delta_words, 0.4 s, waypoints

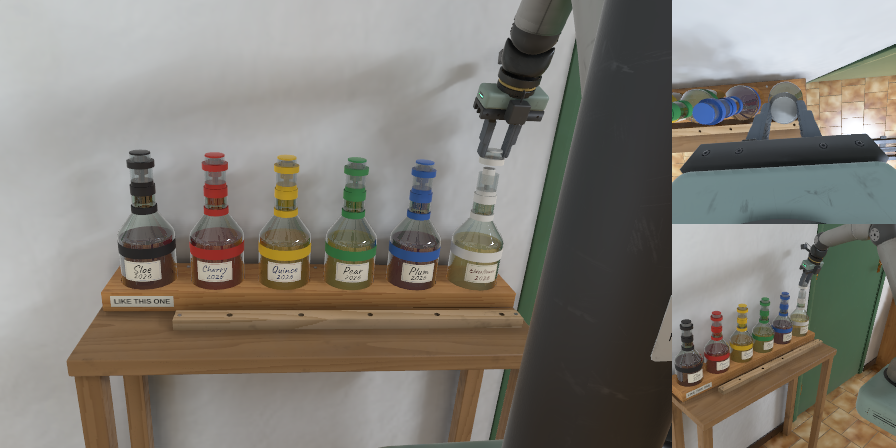R 306 177 909, -4 94 34, 99 0 11, 34. Base. Camera 1228, 2 35 94, 100 -6 0

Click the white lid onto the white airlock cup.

R left 1 down 12 tipaway 0 close 6 B500500500
